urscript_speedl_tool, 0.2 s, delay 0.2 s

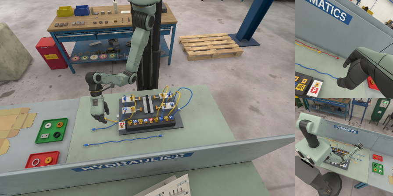R -270 773 453, 13 99 0, -5 0 -100, 27, tips 19 24 149, 19 88 150, 8 53 89, -13 48 79. Base. Camera 1033, -1 79 62, 100 1 0

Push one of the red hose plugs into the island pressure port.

speedl(in_tool([0.000, 0.000, 0.000, 0.00, 0.00, 0.00]), a=5)
rq_move(195)
set_thumb([0.000, 0.000, 0.000])
set_index([0.000, 0.000, 0.000])
set_middle([0.000, 0.000, 0.000])
set_ring([0.000, 0.000, 0.000])
set_base([0.137, 0.000, 0.02])
